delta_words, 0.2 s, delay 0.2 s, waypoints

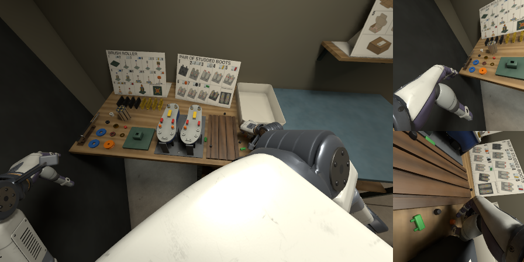R 296 649 442, 27 94 22, -64 1 77, 13, tips 15 27 124, 15 67 126, 6 43 74, -10 40 66, -22 39 60. L -436 419 146, -5 98 20, 69 18 -70, 96, tips 15 12 123, 21 -106 124, 4 -106 125, -13 -107 122, -28 -104 102. Base. Head -40 54. Camera 671, 0 81 58, 100 0 0

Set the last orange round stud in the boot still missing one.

R down 11 cw 1 tipleft 1 close 1i500501500m500500500r500500499l501501499 L right 0 tipaway 0 B500500500 E504500
